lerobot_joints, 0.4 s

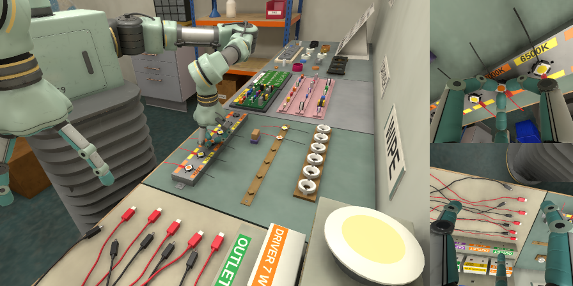R joints 100 34 -79 112 -122 128 125, 433 -132 224, 0 0 -100, 0 100 0, 142, tips 0 -82 147, 71 41 147, -71 41 147. L joints 79 59 -91 134 -135 110 -33, 335 271 29, -6 6 -100, 29 -95 -8, 17, tips 0 17 132, 14 -8 132, -15 -9 132. Torso joints 309. Base. Camera 837 -156 470, -62 55 -56, 69 72 -6
{"right_j1.pos": 100.0, "right_j2.pos": 33.6, "right_j3.pos": -78.7, "right_j4.pos": 111.6, "right_j5.pos": -121.6, "right_j6.pos": 128.1, "right_j7.pos": 124.7, "right_grip.pos": 100, "right_thumb_x.pos": 0.0, "right_thumb_y.pos": -81.8, "right_thumb_z.pos": 146.7, "right_index_x.pos": 70.7, "right_index_y.pos": 40.8, "right_index_z.pos": 146.7, "right_middle_x.pos": -70.7, "right_middle_y.pos": 40.8, "right_middle_z.pos": 146.7, "left_j1.pos": 78.7, "left_j2.pos": 59.5, "left_j3.pos": -91.5, "left_j4.pos": 134.4, "left_j5.pos": -135.1, "left_j6.pos": 110.2, "left_j7.pos": -33.3, "left_grip.pos": 12, "left_thumb_x.pos": 0.0, "left_thumb_y.pos": 16.9, "left_thumb_z.pos": 131.8, "left_index_x.pos": 13.7, "left_index_y.pos": -8.1, "left_index_z.pos": 132.2, "left_middle_x.pos": -14.6, "left_middle_y.pos": -8.6, "left_middle_z.pos": 132.3, "t1.pos": 309.1, "forward.pos": 0.0, "left.pos": 0.0, "turn_left.pos": 0.0}

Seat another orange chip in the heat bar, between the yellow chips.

{"right_j1.pos": 100.1, "right_j2.pos": 33.6, "right_j3.pos": -78.7, "right_j4.pos": 111.6, "right_j5.pos": -121.6, "right_j6.pos": 128.1, "right_j7.pos": 124.7, "right_grip.pos": 100, "right_thumb_x.pos": 0.0, "right_thumb_y.pos": -81.8, "right_thumb_z.pos": 146.7, "right_index_x.pos": 70.7, "right_index_y.pos": 40.8, "right_index_z.pos": 146.8, "right_middle_x.pos": -70.7, "right_middle_y.pos": 40.8, "right_middle_z.pos": 146.8, "left_j1.pos": 78.6, "left_j2.pos": 58.8, "left_j3.pos": -91.3, "left_j4.pos": 134.1, "left_j5.pos": -135.1, "left_j6.pos": 110.2, "left_j7.pos": -32.9, "left_grip.pos": 10, "left_thumb_x.pos": 0.0, "left_thumb_y.pos": 16.3, "left_thumb_z.pos": 131.8, "left_index_x.pos": 12.3, "left_index_y.pos": -7.2, "left_index_z.pos": 131.2, "left_middle_x.pos": -12.8, "left_middle_y.pos": -7.4, "left_middle_z.pos": 131.2, "t1.pos": 309.1, "forward.pos": 0.0, "left.pos": 0.2, "turn_left.pos": 0.0}
